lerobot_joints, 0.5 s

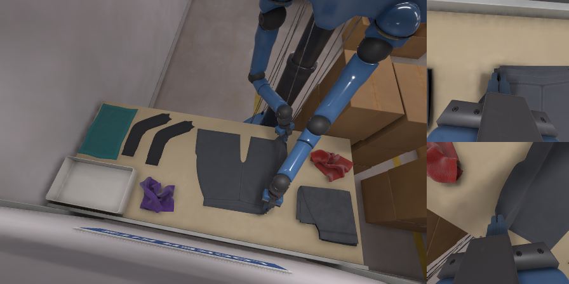R joints -47 -5 113 9 -89 -6, 325 94 99, 11 35 -93, 81 -57 -12, 3. L joints -9 40 41 -8 -57 20, 735 142 65, 42 6 -91, 13 -99 0, 6. Torso joints 745. Base. Camera 977 -56 1186, -37 -18 -91, -45 89 0
{"right_j1.pos": -46.6, "right_j2.pos": -4.9, "right_j3.pos": 112.8, "right_j4.pos": 9.0, "right_j5.pos": -88.5, "right_j6.pos": -5.5, "right_grip.pos": 3, "left_j1.pos": -8.9, "left_j2.pos": 39.8, "left_j3.pos": 41.0, "left_j4.pos": -8.5, "left_j5.pos": -57.2, "left_j6.pos": 19.6, "left_grip.pos": 6, "t1.pos": 745.4, "forward.pos": 0.0, "left.pos": 0.0, "turn_left.pos": 0.0}

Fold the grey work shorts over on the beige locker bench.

{"right_j1.pos": -40.6, "right_j2.pos": -5.9, "right_j3.pos": 120.8, "right_j4.pos": 9.2, "right_j5.pos": -96.6, "right_j6.pos": 2.0, "right_grip.pos": 5, "left_j1.pos": -9.9, "left_j2.pos": 39.8, "left_j3.pos": 45.5, "left_j4.pos": -8.2, "left_j5.pos": -61.6, "left_j6.pos": 19.1, "left_grip.pos": 5, "t1.pos": 745.4, "forward.pos": 0.0, "left.pos": -0.1, "turn_left.pos": 0.0}
